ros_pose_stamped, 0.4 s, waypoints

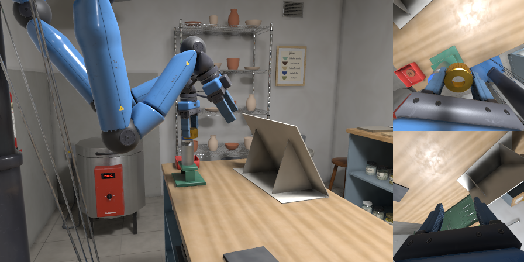R 453 -329 315, 46 -28 -84, 81 52 27, 70. L 510 -88 216, 3 -3 -100, -95 -31 -2, 58. Base. Camera -271 -897 414, 70 70 -17, 70 -71 -1
right_pose: {position: {x: 0.4526, y: -0.3294, z: 0.3149}, orientation: {x: 0.488, y: 0.827, z: -0.001, w: 0.281}}
right_gripper: {position: 0.0704}
left_pose: {position: {x: 0.5098, y: -0.0883, z: 0.2164}, orientation: {x: 0.810, y: -0.586, z: 0.022, w: 0.000}}
left_gripper: {position: 0.0584}
base: {forward: 0.0000, left: 0.0000, turn_left: 0.000}

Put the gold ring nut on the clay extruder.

right_pose: {position: {x: 0.4522, y: -0.3292, z: 0.3151}, orientation: {x: 0.488, y: 0.827, z: -0.001, w: 0.281}}
left_pose: {position: {x: 0.5357, y: -0.0492, z: 0.2304}, orientation: {x: 0.885, y: -0.464, z: 0.037, w: 0.001}}
left_gripper: {position: 0.0484}
